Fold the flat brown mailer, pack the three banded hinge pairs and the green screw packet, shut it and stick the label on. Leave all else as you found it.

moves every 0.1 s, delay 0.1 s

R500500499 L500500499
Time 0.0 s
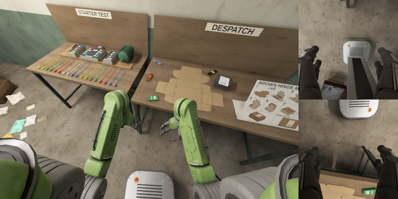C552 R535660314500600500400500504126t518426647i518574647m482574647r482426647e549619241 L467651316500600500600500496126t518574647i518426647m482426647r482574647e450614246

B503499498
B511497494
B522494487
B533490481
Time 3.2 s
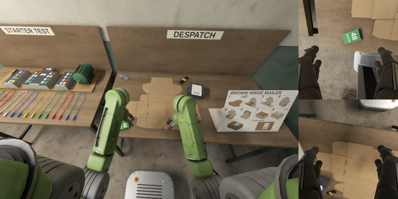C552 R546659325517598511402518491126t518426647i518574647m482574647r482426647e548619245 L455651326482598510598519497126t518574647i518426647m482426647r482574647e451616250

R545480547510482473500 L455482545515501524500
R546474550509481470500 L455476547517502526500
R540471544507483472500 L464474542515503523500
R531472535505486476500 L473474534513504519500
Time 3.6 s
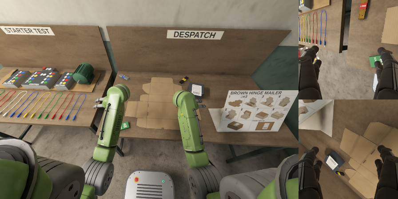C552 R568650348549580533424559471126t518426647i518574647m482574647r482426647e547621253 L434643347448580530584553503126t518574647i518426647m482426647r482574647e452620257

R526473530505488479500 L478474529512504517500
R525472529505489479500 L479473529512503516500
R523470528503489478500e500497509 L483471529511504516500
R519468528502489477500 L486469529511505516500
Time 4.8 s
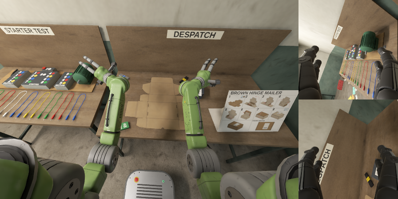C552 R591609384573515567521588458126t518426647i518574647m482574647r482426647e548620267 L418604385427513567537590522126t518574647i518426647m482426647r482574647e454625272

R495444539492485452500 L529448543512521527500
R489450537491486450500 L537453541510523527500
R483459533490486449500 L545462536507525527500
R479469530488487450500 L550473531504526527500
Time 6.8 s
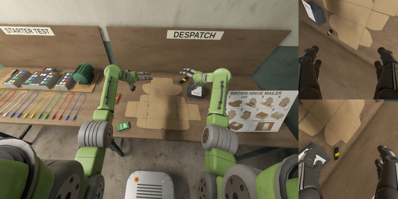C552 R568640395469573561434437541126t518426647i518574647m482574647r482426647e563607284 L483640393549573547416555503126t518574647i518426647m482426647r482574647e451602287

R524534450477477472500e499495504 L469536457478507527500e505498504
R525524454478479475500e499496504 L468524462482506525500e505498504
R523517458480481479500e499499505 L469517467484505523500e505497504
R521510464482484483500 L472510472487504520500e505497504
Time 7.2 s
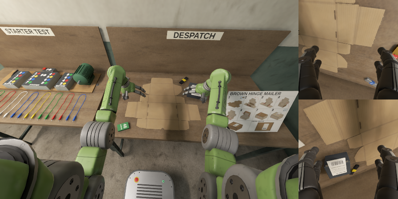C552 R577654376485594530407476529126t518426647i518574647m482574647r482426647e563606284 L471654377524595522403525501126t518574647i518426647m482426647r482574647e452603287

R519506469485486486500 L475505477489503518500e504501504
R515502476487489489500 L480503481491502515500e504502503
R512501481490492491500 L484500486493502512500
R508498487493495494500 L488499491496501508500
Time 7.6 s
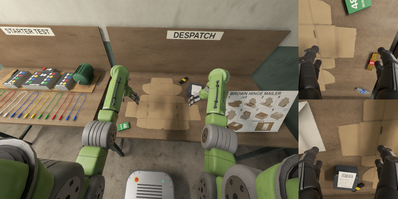C552 R587657361504600505401503509126t518426647i518574647m482574647r482426647e562606285 L459657367498600504400497503126t518574647i518426647m482426647r482574647e454603287

R504500491495497497500 L492500494497501505500
R501499496498498498500 L497499496
L499499498
hold
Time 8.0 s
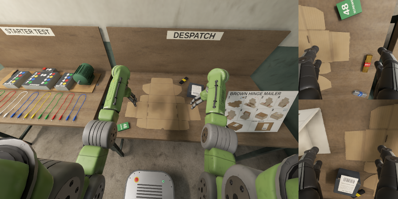C552 R589657358509600500400509504126t518426647i518574647m482574647r482426647e562605285 L456657365491600500400491505126t518574647i518426647m482426647r482574647e454602288

R500499499
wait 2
R499499499
R499498498 L500499498
hold
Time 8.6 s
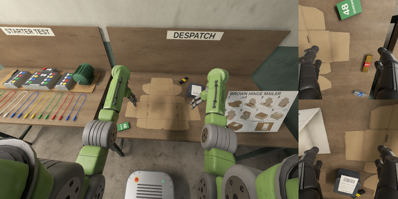C552 R589657358509600500400509504126t518426647i518574647m482574647r482426647e562605285 L456657365491600500400491505126t518574647i518426647m482426647r482574647e454602288

hold
hold
R501510489500500499500 L498510489500500501500
R503521479500500498500e496510482 L497521479500500502500e499520480
R504529471500500497500e497506487 L496529470501499503500e499527473
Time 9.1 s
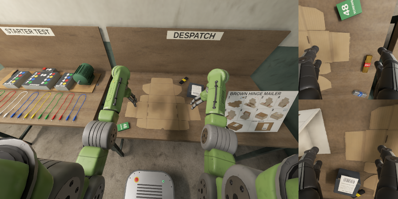C552 R590659357509600500401509504126t518426647i518574647m482574647r482426647e561607283 L456659363491600500401491505126t518574647i518426647m482426647r482574647e454603286

R504531467500500497500 L495532467501499503500e498525470
R504533467500500497500e493527471 L495533467500500503500e499511483
R504534470500500497500 L496533470500500503500
R503532479 L498532479
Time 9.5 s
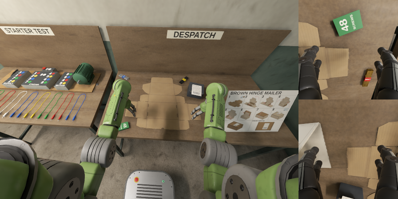C552 R592671344513599500401513504126t518426647i518574647m482574647r482426647e559612272 L455671351486599500401486504126t518574647i518426647m482426647r482574647e454611274

R501530487500500499500 L499530487500500501500
R499524494 L500524494
R499518498 L500518498
R499509499 L500510499
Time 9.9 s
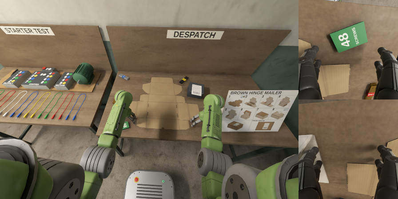C552 R593683338515599499401515504126t518426647i518574647m482574647r482426647e557619266 L454683344484599501401484504126t518574647i518426647m482426647r482574647e453615268

R499503499
hold
hold
R496501499 L503501499
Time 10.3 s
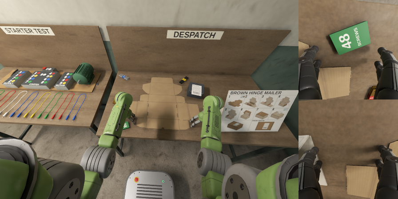C552 R593685339514599500401514504126t518426647i518574646m482574647r482426647e558619267 L454685345485599501401485504126t518574647i518426646m482426646r482574647e453616268

R492500498 L506500499
R491500499500501498500 L507500499
R493500499 L506500499
R495501499 L504500499
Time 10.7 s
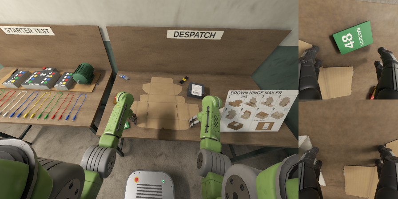C552 R590685338515599500401515505126t518426647i518573647m482574647r482426647e557619265 L456685344485599501401485504126t518574647i518427647m482426647r482574647e453616268

R496501499 L503500499
R497499499i500503499 L503498499i500497499
R498497499m500504499 L502496499i500496499m500496499
R498494499i500505498m500505498 L502494499i500494498m500495498
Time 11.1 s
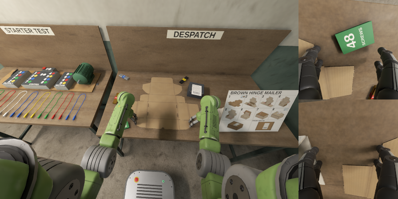C552 R589684338515599500401515505126t518426647i518571648m482571648r482426647e556619265 L457685344485599501401485504126t518574647i518430648m482429648r482574647e454616268

R497492499i500506498 L501492499m500494498
R495492498m500506498 L500492498i500493497m500494497
R493493498i500507497m500507497 L498492498i500492497m500493497
R490494498i500508497 L495494497i500492496m500493497
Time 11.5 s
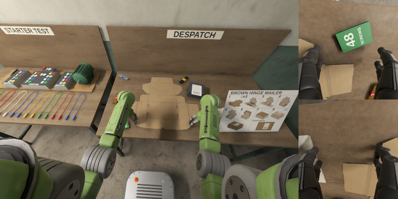C552 R589682338516599500401516505126t518426647i518571648m482571648r482426647e556618264 L457682344484599501401484504126t518574647i518429648m482429648r482574647e454615268

R487495497m500508496 L492495496i500491496m500493497
R484495496i500509496m500509496 L490495496m500493497
R482495496i500510496m500509496 L489495495i500491496m500492497
R481496496i500510495m500510496 L488495495
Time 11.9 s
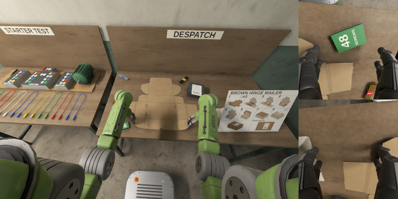C552 R585680337517599499402517505126t518426647i518571648m482571647r482426647e554618262 L453680343484599501401484504126t518574647i518428647m482428647r482574647e453614266

R481496495i500511495 L488495495i500490496m500492497
R480495495i500512495m500511496 L488495495m500491496
R480495495i500513495m500512495 L489494495i500490496
R479494496i500513494 L490494495i500490495m500491496
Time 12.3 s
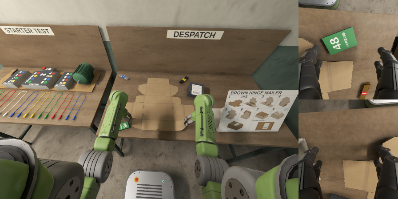C552 R578678335517599500402517505126t518426647i518571648m482571648r482426647e552617260 L448678341484599501401484504126t518574647i518428647m482428647r482574647e451614264

R480493496i500513494m500513494 L493493495i500489495
R480492497i500514493 L497491496
R481491498i500515493m500514494 L502490496i500489495m500490496
R482490499 L509489497m500490495
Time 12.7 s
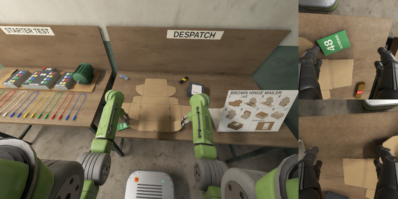C552 R571675334517599500402517505126t518426647i518571648m482571648r482426647e551615258 L444675340484599501401484504126t518574647i518427647m482427647r482574647e451613262

R482490500i500516493m500515493 L513490498i500489495
R480493500i500516493m500515493 L517491498i500489495
R479495500499500500500i500515493 L519493498
R478499500 L519496498
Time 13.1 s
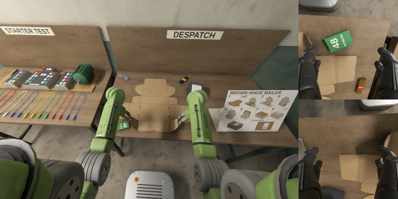C552 R565669335515599500401515505126t518426647i518576646m482576646r482426647e550612258 L448670340485599501401485504126t518574647i518425646m482424645r482574647e451611263

R480500500i500505498m500497502 L519499498i500493497m500502501
R481500499i500498501m500490505 L520500498i500498499m500507503
R481500499i500492504m500487506e498498500 L521500498i500504502m500507504e505526504
R481502499i500491504m500487506 L520502498i500507504m500505503
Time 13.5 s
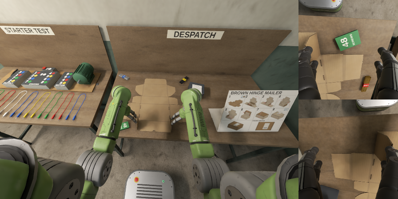C552 R557668335515599500401515505126t518426647i518586641m482585642r482426647e549611258 L456668339485599501401485504126t518574647i518415641m482421644r482574647e453610263

R481504500i500491504m500487505 L518504498i500508504
R481506500i500492504m500488505 L518506498i500509504
R482509499i500493503m500488504 L518508498i500510504m500501500
R484511499m500490504 L516510498i500510504
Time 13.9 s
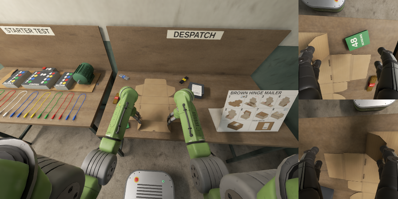C552 R548669335515599500401515505126t518426647i518577645m482577645r482426647e547611259 L465669339485599501401485504126t518574647i518419643m482425647r482574647e455617264

R486513499i500495502m500490503 L515512498i500510505
R487516499m500491503 L513515498i500511505
R489517499m500491503 L511516499i500511505
R492516499 L508515499i500512505
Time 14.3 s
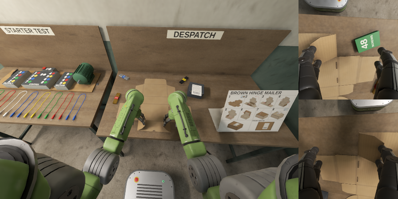C552 R543673335515599500401515505126t518426647i518575646m482574646r482426647e546612260 L471673338485599501401485504126t518574647i518421645m482426647r482574647e456618265

R495514499 L505513499i500513505
R497512499 L503511499i500514505
R499508499 L501508499i500515505
R502499498 L498500499
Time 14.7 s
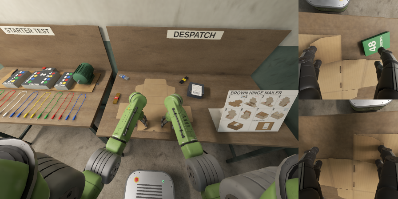C552 R539680335515599500401515505126t518426647i518574647m482574646r482426647e545614260 L474680338485599501401485504126t518574647i518422645m482426647r482574647e457620265

R504491498m500493503 L496491499i500510503
R507484498 L493483499i500501500
R511481498i500501500m500497502 L489480499i500493497
R515481498m500499501 L485481500i500490497
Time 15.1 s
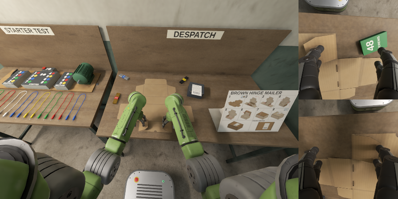C552 R540678335515599499401515505126t518426647i518570648m482569648r482426647e545613259 L473678338485599501401485504122t518574647i518436650m482426646r482574647e457619265

R518482499i500502499 L483483500
R519486499i500503499m500501499 L481486500
R520489498m500501499 L480488501i500498499
R519489498i500502499m500501499 L481489500
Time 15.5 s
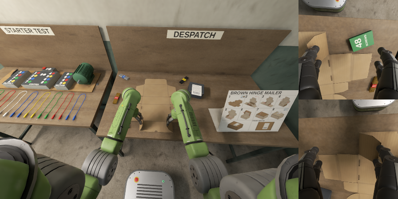C552 R547670335515599500401515505126t518426647i518572648m482570649r482426647e547611259 L466670338485599501401485504126t518574647i518427647m482426646r482574647e455617264

R517488498m500501499 L483488500
R516486498m500502499 L483486500
R519486499m500503499e501499501 L481485501e497499502
R526491503e502498502 L475491506e496503506
